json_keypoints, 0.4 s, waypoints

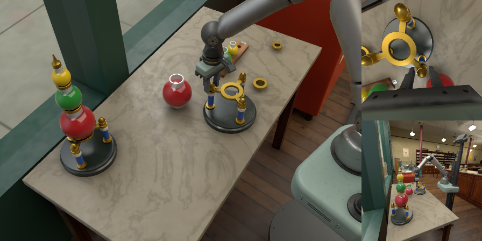R 538 125 137, 0 0 -100, 0 100 0, 35. Base. Camera -106 814 1085, 49 -41 -77, -67 -74 -3
{"arm": {"points": [538.3, 125.6, 257.0, 537.9, 98.0, 137.1, 537.8, 152.6, 137.0]}, "base": [0.0, 0.0, 0.000]}

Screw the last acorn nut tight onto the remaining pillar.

{"arm": {"points": [538.1, 125.6, 256.9, 537.6, 115.4, 136.9, 537.6, 135.4, 136.9]}, "base": [0.1, -0.2, 0.000]}
